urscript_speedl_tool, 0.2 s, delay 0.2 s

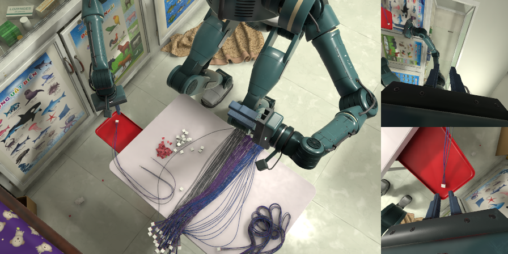R -302 1310 759, 0 100 -1, -94 -1 -35, 21. L 92 909 531, -82 0 58, 0 -100 0, 26. Camera 1820, -2 88 47, 100 2 0

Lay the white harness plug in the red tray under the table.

speedl(in_tool([-0.064, 0.000, -0.114, -0.01, 0.01, 0.00]), a=5) # right
rq_move(207) # right
speedl(in_tool([0.000, 0.000, 0.000, 0.00, 0.00, 0.00]), a=5) # left
rq_move(194) # left
